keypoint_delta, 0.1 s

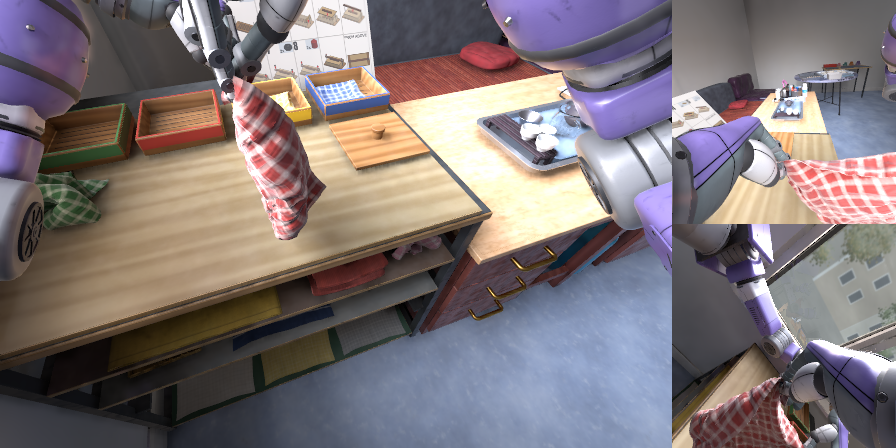R -74 106 247, -28 91 30, -92 -16 -37, 0, tips 15 56 121, 23 58 127, 3 46 122, -13 47 122. L -136 185 408, 40 87 -28, -71 10 -70, 0, tips 13 -51 121, 23 -51 126, 3 -50 127, -13 -47 122. Base. Head 0 50. Camera 435, 0 77 64, 100 0 0

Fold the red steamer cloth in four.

R488515482493493514493493513t506529480i495469484m502494496r500501500 L491476488481514526482513525t508469479i495527486m503515491r500499500 B500500500 E500500
